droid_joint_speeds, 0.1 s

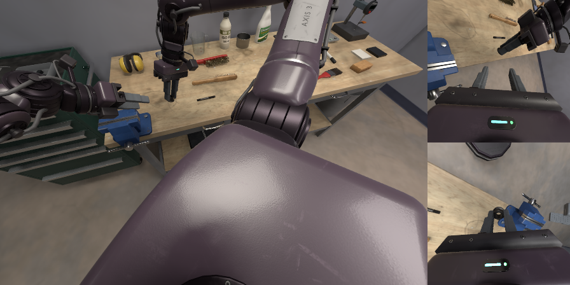R joints -7 112 6 112 -63 35 132, 426 -350 175, 10 36 -93, 12 92 37, 21. L joints 124 -1 -129 86 10 35 -20, 442 -237 232, -20 -73 -65, -76 -30 57, 46. Torso joints 748. Camera 86 -62 561, 23 -43 -87, -88 -47 0

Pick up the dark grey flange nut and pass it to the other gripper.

[0.38, -0.23, -0.12, 0.02, -0.18, 0.10, 0.16, 1.00, -0.31, -0.12, -0.01, -0.16, 0.37, -0.23, -2.00, 0.58, 0.001]
